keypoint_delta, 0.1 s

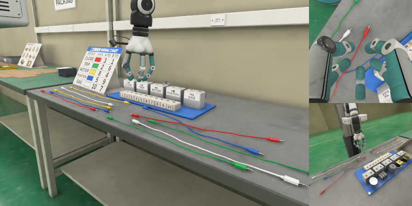R -65 128 768, -9 100 1, 78 6 63, 37, tips 0 -29 146, 24 -8 146, 15 21 146, -15 21 146, -25 -8 146. Camera 302, 0 29 96, 100 -2 0

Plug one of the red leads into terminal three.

R500517503499499511501500490t500501500i502500500m501501500r499501500l499500500
